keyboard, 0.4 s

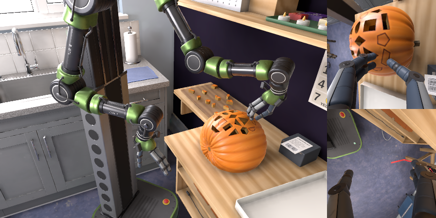R -50 712 725, 25 95 -19, 78 -31 -54, 126, tips 0 -75 146, 12 74 147, -12 74 147. L 381 563 868, -44 89 14, 88 39 28, 23, tips 0 21 145, 12 -20 147, -12 -19 146. Base. Camera 778, 0 52 86, 100 1 0

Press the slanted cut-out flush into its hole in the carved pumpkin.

L> a9 f11 w1
